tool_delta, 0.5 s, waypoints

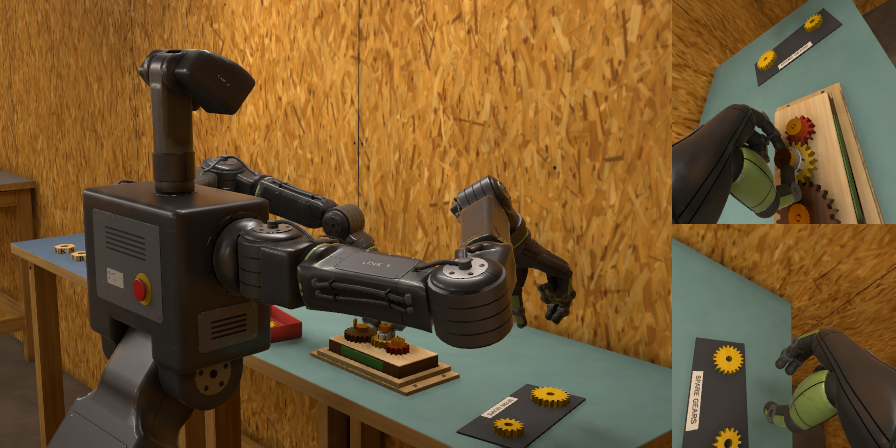R 316 413 1319, 4 100 2, 93 -4 37, 42, tips 16 19 124, 24 75 125, 7 75 125, -10 40 66, -21 39 60. L 95 524 1584, 0 100 0, -85 0 53, 10, tips 18 -29 106, 18 -64 108, 7 -45 63, -10 -42 56, -22 -42 51. Base. Camera 1453, 0 20 98, 100 0 0

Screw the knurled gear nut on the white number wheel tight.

R500500500500500500501t500500500i500500500m500501500l500500499 L500498501500499599490t499494497i501508496m500500500r500500500l501500500 B500500500
